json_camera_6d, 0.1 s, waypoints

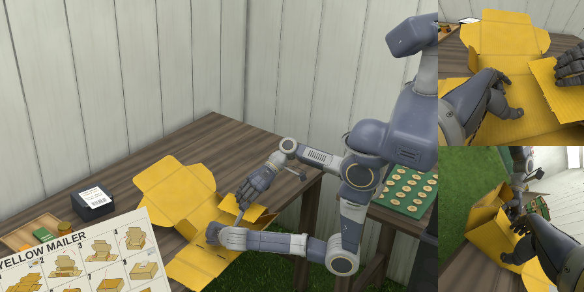R 106 198 1723, -49 74 46, -47 22 -85, 63, tips 15 10 124, 20 90 125, 4 86 125, -12 86 122, -27 87 110. L 21 299 1666, 30 33 90, 89 25 -39, 45, tips 18 -5 124, 15 -88 126, 6 -44 75, -10 -40 66, -22 -39 60. Base. Camera 1904, 0 -87 -50
{"right": {"position": [0.106, 0.198, 1.723], "rotation": [0.737, 0.633, -0.239, -0.470, 0.225, -0.853], "gripper": 0.063, "thumb": [0.015, 0.010, 0.124], "index": [0.020, 0.090, 0.125], "middle": [0.004, 0.086, 0.125], "ring": [-0.012, 0.086, 0.122], "little": [-0.027, 0.087, 0.110]}, "left": {"position": [0.021, 0.299, 1.666], "rotation": [0.355, -0.909, 0.220, 0.887, 0.253, -0.387], "gripper": 0.045, "thumb": [0.018, -0.005, 0.124], "index": [0.015, -0.088, 0.126], "middle": [0.006, -0.044, 0.075], "ring": [-0.010, -0.040, 0.066], "little": [-0.022, -0.039, 0.060]}, "base": [0.000, 0.000, 0.000]}

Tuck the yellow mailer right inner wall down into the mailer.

{"right": {"position": [0.106, 0.159, 1.712], "rotation": [0.739, 0.630, -0.239, -0.385, 0.104, -0.917], "gripper": 0.070, "thumb": [0.015, 0.004, 0.124], "index": [0.021, 0.089, 0.125], "middle": [0.004, 0.089, 0.125], "ring": [-0.012, 0.090, 0.122], "little": [-0.027, 0.091, 0.109]}, "left": {"position": [0.024, 0.313, 1.675], "rotation": [0.337, -0.911, 0.238, 0.890, 0.226, -0.395], "gripper": 0.047, "thumb": [0.012, -0.009, 0.124], "index": [0.009, -0.097, 0.124], "middle": [0.006, -0.044, 0.075], "ring": [-0.010, -0.040, 0.066], "little": [-0.021, -0.039, 0.060]}, "base": [0.000, 0.000, 0.001]}
